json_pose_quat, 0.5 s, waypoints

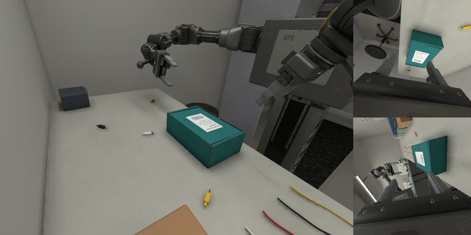R 494 -313 1000, 1 96 -29, -1 -29 -96, 80. L 435 72 1023, -1 -50 -87, 100 -1 0, 80. Base. Camera 873 250 1159, -53 -71 -47, -82 57 6
{"right": {"position": [0.494, -0.313, 1.000], "rotation": [0.596, -0.803, 0.004, -0.001], "gripper": 0.080}, "left": {"position": [0.435, 0.072, 1.023], "rotation": [0.180, 0.686, 0.680, -0.184], "gripper": 0.080}, "base": [0.000, 0.000, 0.000]}

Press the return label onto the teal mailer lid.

{"done": true}
